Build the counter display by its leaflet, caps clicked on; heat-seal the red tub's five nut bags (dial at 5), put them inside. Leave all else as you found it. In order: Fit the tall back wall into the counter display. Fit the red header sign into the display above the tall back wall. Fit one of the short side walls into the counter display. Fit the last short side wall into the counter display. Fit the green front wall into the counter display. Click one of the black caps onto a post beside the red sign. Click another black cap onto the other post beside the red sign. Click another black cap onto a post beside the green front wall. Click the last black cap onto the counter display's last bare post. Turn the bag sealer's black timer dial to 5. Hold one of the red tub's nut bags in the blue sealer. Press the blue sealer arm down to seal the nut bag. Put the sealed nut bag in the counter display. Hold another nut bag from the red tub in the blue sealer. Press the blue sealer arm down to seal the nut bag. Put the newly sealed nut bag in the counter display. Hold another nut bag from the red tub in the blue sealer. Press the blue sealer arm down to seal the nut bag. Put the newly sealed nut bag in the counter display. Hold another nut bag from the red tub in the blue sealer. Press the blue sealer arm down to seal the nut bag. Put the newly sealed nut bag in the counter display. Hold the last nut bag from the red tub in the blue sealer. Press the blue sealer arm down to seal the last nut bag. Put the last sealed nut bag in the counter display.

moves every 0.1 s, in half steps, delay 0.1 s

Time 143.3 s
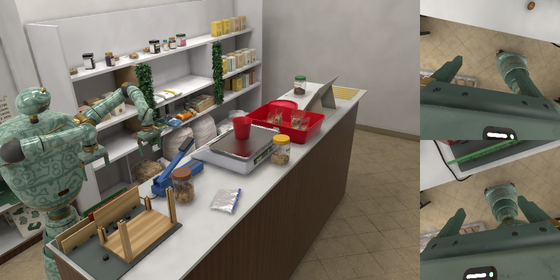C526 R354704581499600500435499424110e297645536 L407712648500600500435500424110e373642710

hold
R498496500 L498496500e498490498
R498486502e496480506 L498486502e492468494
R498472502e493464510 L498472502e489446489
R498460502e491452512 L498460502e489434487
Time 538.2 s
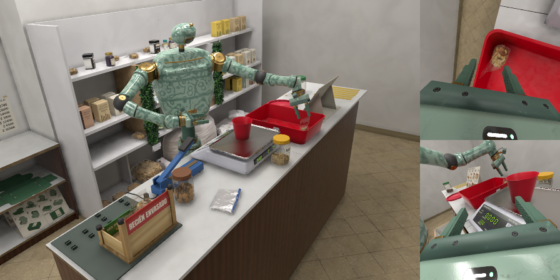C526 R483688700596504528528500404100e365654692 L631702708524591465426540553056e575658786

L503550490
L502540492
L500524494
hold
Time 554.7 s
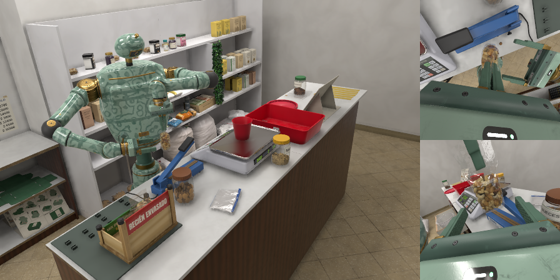C526 R419687622596504529529500404100e300655611 L432671626504599487404500471002e492622670

hold
hold
hold
R504498502
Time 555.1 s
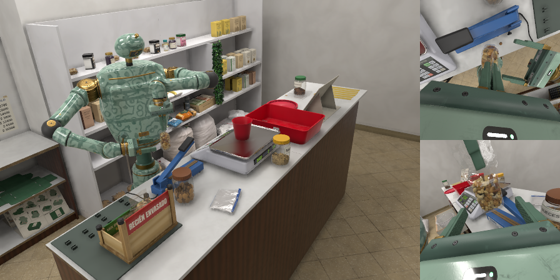C526 R419687622596504529529500404100e300655611 L432671626504599487404500471002e492622670

R520498507494500498500
R537496514488500495500
R549496519484500495500
R555496519482500495500
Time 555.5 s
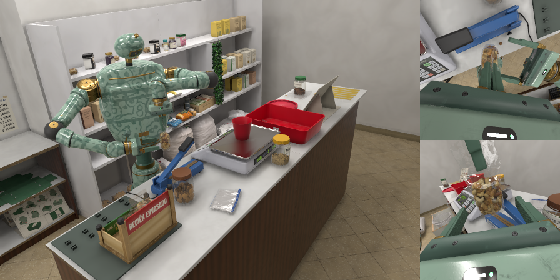C526 R426687625596503529529493405100e305658611 L432671626504599487404500471002e492622670

R557494519480500495500
R555496519482500495500
R547496517486500495500
R535496514488502497500
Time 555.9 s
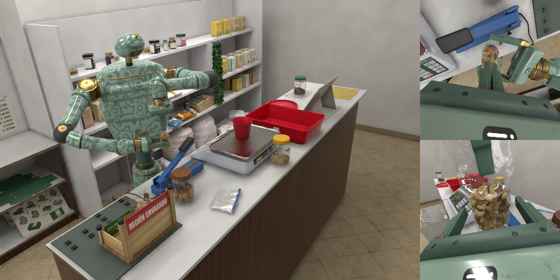C526 R437686628596503529529480407100e315663611 L432671626504599487404500471002e492622670

R520498509
R506498504498500500500
hold
R498500500500500500460
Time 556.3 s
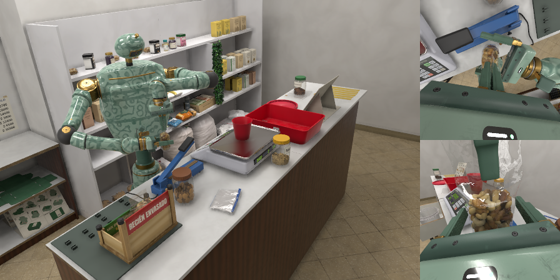C526 R440686629596504529529477407100e317664611 L432671626504599487404500471002e492622670

R498500500500500500460
R500498500500500500460
R500498502500500500486
hold
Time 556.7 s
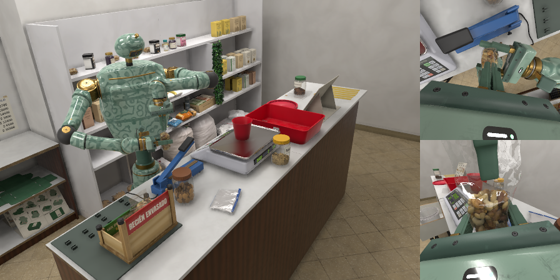C526 R440686629596504529529477407055e317664611 L432671626504599487404500471002e492622670

hold
hold
hold
L500498502500500500538
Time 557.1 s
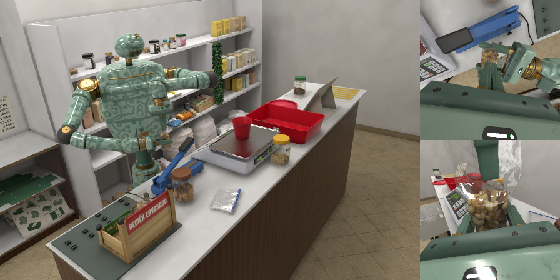C526 R440686629596504529529477407055e317664611 L432671626504599487404500471002e492622670

hold
hold
L500500500
hold
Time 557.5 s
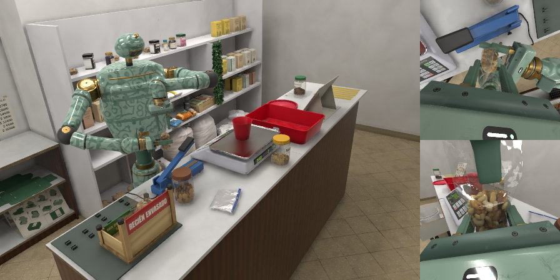C526 R440686629596504529529477407054e317664611 L432671626504599487404500471040e492622670

hold
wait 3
L500470502
L500438502
L500412502
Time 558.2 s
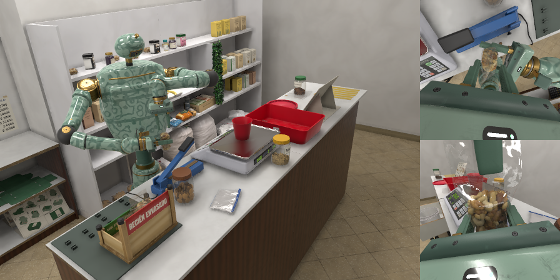C526 R440686629596504529529477407054e317664611 L432665626504599487404500471040e491617671

R498500502 L504408502500498500494e495440514
R496506502502506506500 L525446509498488508500
R494514504505514514500 L549496515497478516494
R496520508507518522500 L565528518497472520500
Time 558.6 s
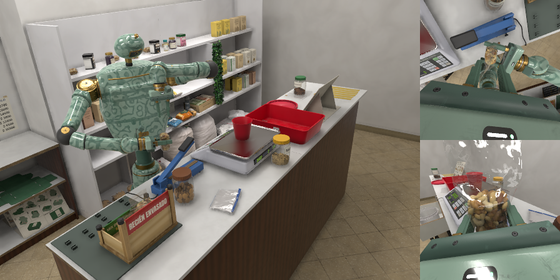C526 R439687630597508524525480405054e315665611 L437654627499599485407494463028e496612677

R493524510506522526500 L569540520495470520494
R487526509508524529500 L569544520495468522500
R483526509508524529500 L567544520495468522493
R485526509508524529500 L567544520495470520500
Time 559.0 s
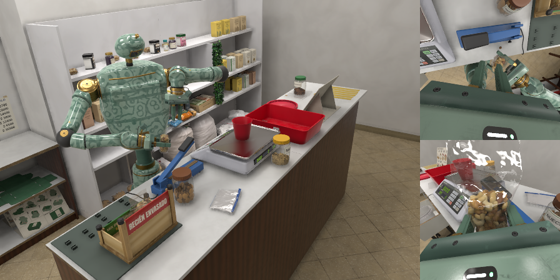C526 R436693631596526510513489401054e312671615 L452663631488597480420478444015e508623693

R487526509508524529500 L565548516495472520500
R487526509508524529500 L544558503497476516500
R485524509508524529500 L521568489497484512500
R484526507508524529500 L497564482500492506500
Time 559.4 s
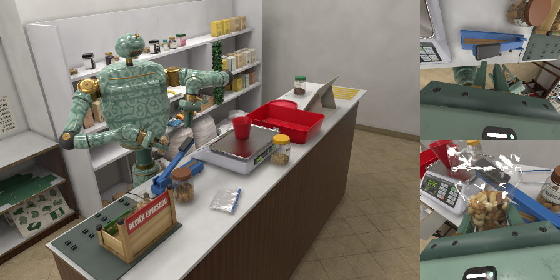C526 R434698634589546496497496400054e314676618 L462675632480595475434468432015e513632705

R484526507508524529500 L489550481500498502497
R485526509506524528500 L489526489
R487524511506522528500 L496508498
R489524511508522529500
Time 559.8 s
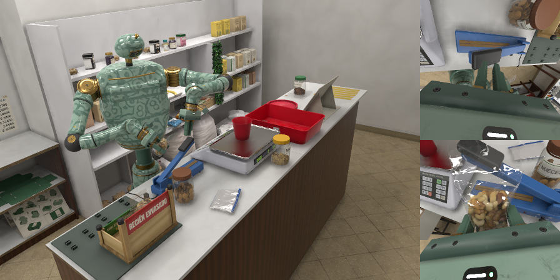C526 R431704635576563485481500402054e321679620 L460682630479594475435467431012e512636703

R489526511508524529500
R489530513510524529500
R489534515510524529500
R493540520512524527500
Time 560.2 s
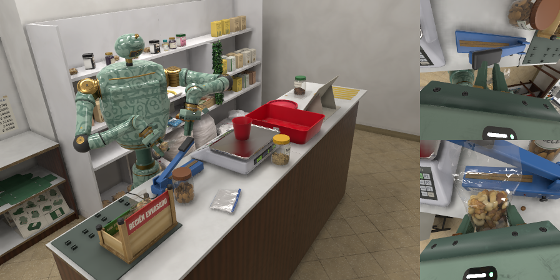C526 R429710638558578478464501407054e331682622 L460682630479594474435467431012e513636703

R497546524512522527500
R501548524514522527500
R503546522514524527500
R507544518515524525500
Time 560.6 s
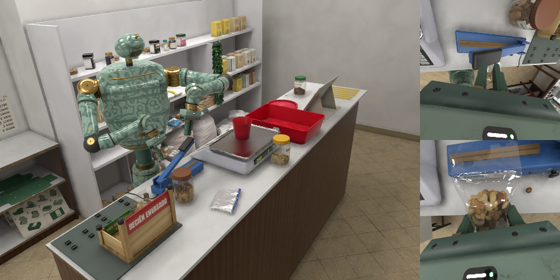C526 R429721643536591479447501415054e341686627 L460682630479594474435467431012e513636703

R513540515515522525500
R526536496511516521500
R541530476509508515500
R544524462509502513500
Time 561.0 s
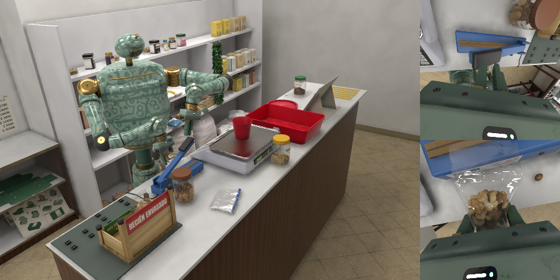C526 R434729642522596483438500421054e353685631 L460682630479594474435467431012e513636703

R536518458511500515500
R514514465515500519500 L498500500
R495514478519500523500
R487510487517500521500
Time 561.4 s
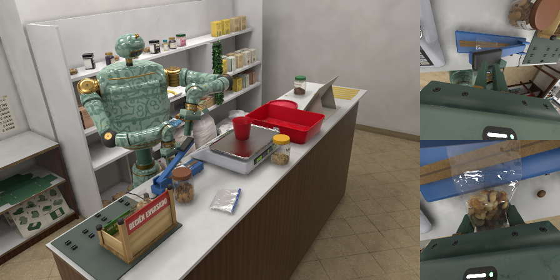C526 R438733635507600494438499421054e361681632 L460682630479594474435467431012e512636703

R488508491513500515500
R494504494508500508500
hold
R500498500500500500500
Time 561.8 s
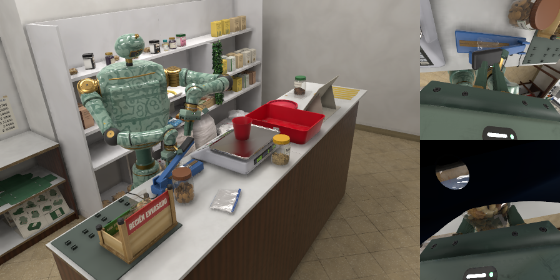C526 R437734634500600500438500421054e364679632 L460682630479594474435467431012e512636703

hold
L500502500
R498500500 L502524502
L504550506
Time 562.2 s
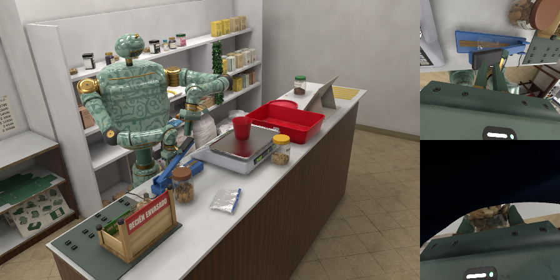C526 R437734634500600500438500421054e364679632 L460684630479594475435467431012e512637703

L507564512
L513568517
L513570519
L513570519
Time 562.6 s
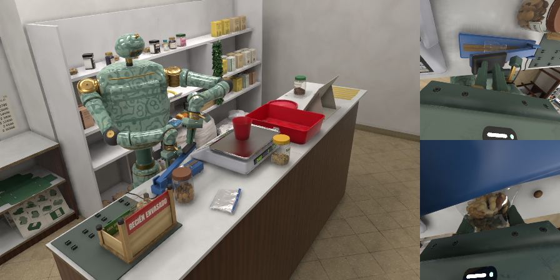C526 R437734634500600500438500421054e364679632 L463698633479594474435467432012e513643707

L511566517
L507560512
L505554510
L506546508
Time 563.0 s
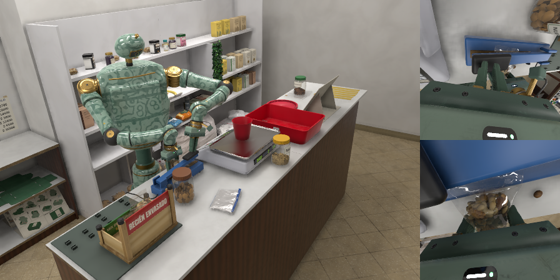C526 R437734634500600500438500421054e364679632 L465711635479594474435467432012e513649711

L504528504
hold
hold
hold
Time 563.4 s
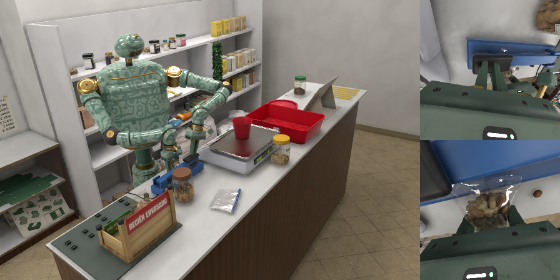C526 R436734634500600500438500421054e364679632 L465713636479594474435467432011e512650711

hold
hold
hold
hold
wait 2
